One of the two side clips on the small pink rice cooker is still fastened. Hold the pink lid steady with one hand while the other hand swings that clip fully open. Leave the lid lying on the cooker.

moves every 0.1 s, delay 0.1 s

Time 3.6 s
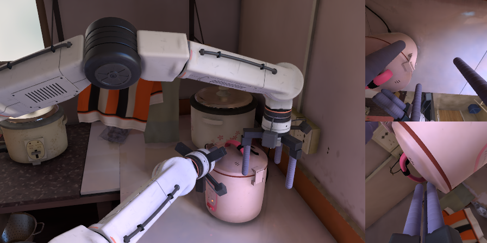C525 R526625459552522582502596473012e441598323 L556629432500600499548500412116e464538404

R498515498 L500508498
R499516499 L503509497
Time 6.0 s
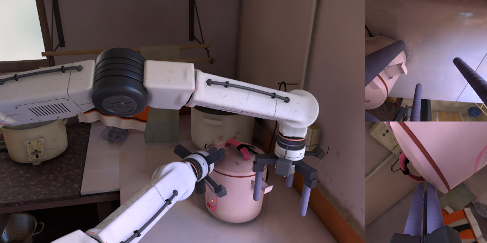C525 R526626459553519583505597475011e439601325 L562640420500600501548501412116e468552403

R500503497 L500489500
R499495495 L499478501
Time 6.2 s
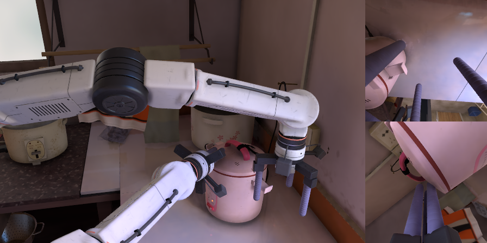C525 R526626459552520583504597474011e439601325 L562639420499600500548500412116e468552403

R497486493 L498470500
R490476488e506494481 L497464498
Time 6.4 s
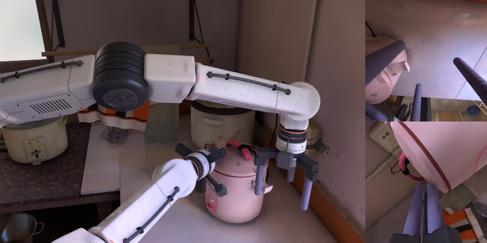C525 R527625458553522582502596473012e440599323 L563634421500600500548500412116e467549403

R485473481500500500528 L497460498
R482477475 L497460499
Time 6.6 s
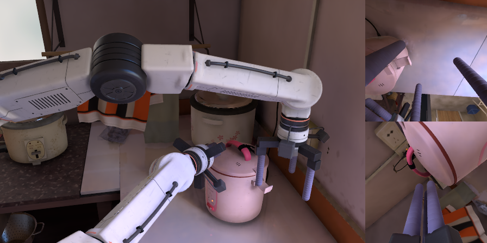C525 R525619455553522582502596473012e442599319 L563626420500600499548500412116e466545403

R480481472500500500540 L497464500
R480485471500500500540 L498469499
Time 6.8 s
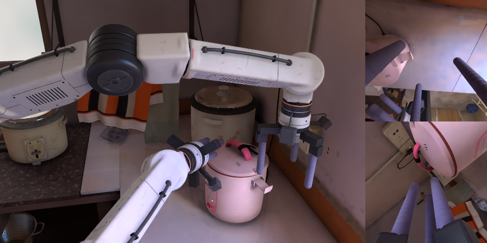C525 R521614449553522582502596473048e443600311 L562617420500600500548500412116e465541404

R481488472500499500540 L498474499
R483491476500499500540e499503472 L498480499
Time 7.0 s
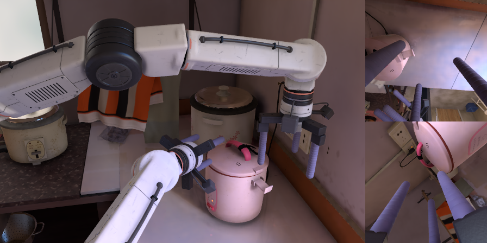C525 R516611443553522582502596473083e443601303 L562611420500600500548500412116e465539405

R486494480500500500522 L497486500
R490497487 L498491500
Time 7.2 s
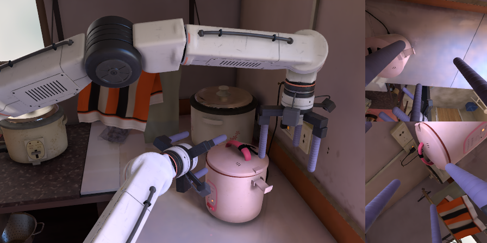C525 R513610438553522582502596472116e443601296 L562607420500600500548500412116e464538407

R494498493 L498494499
R497499497
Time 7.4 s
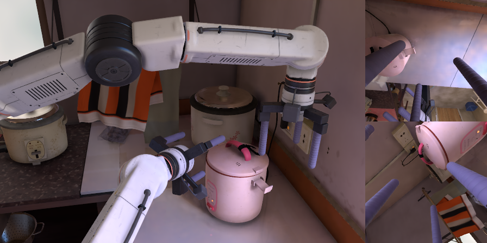C525 R512609436553522582502596472116e442602293 L562606420500600500548500412116e464537407

L497499499
hold
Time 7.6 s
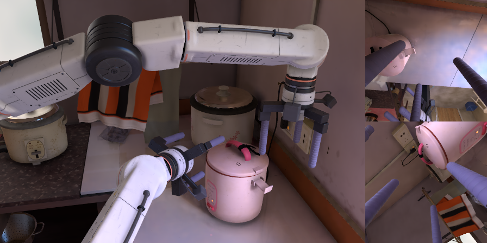C525 R511609435553522582502596472116e442602292 L563605420500600499548500412116e464537407

hold
hold
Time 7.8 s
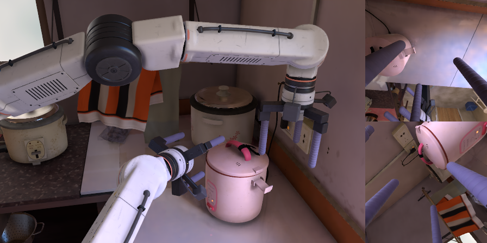C525 R511609435553522582502596472116e442602292 L562605420500600499548500412116e464537407

hold
R498499499 L497499499
R497498498 L495499498
hold
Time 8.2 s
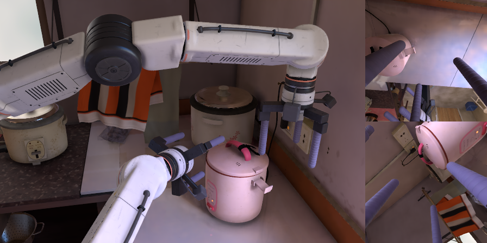C525 R511609435553522582502596472116e442602292 L562605420500600499548500412116e464537407

hold
hold
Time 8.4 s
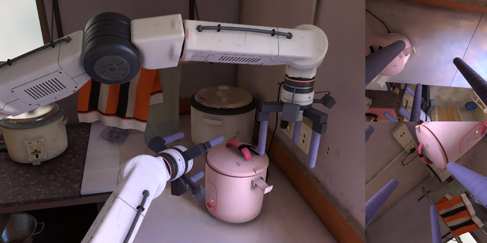C525 R511609435553522582502596472116e442602291 L562605420500600499548500412116e463536406

hold
L498499500
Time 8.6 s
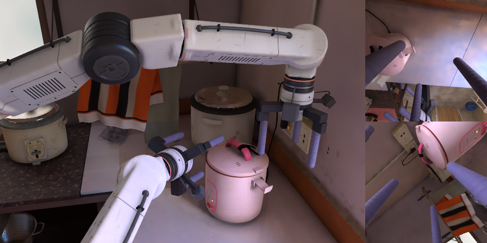C525 R511609435553522582502596472116e442602291 L562605420500600500548500412116e464536406

hold
hold
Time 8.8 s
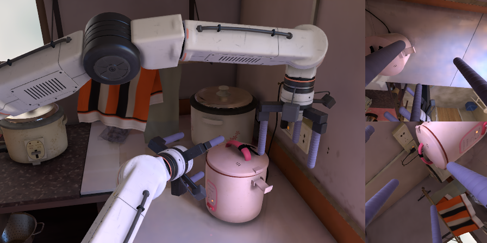C525 R511609435553522582502596472116e442602291 L562605420500600499548500412116e464536407

hold
hold
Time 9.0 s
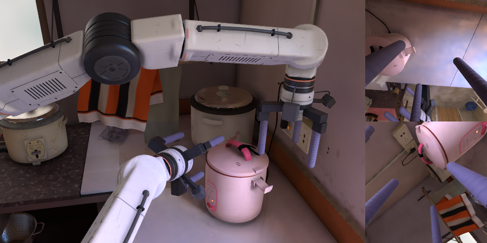C525 R511609435553522582502596472116e442602291 L562605420500600499548500412116e464536407

hold
hold
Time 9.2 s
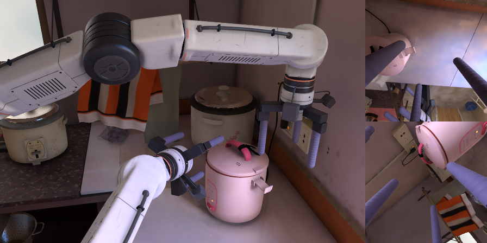C525 R511609435553522582502596472116e442602291 L562605420500600499548500412116e464536407

hold
hold
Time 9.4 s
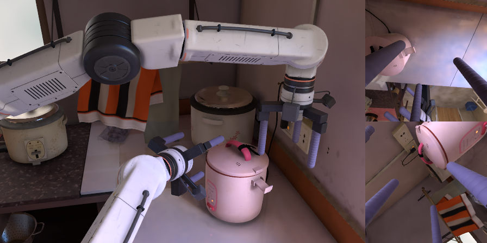C525 R511609435553522582502596472116e442602291 L562605420500600499548500412116e464536407

hold
hold
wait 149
done
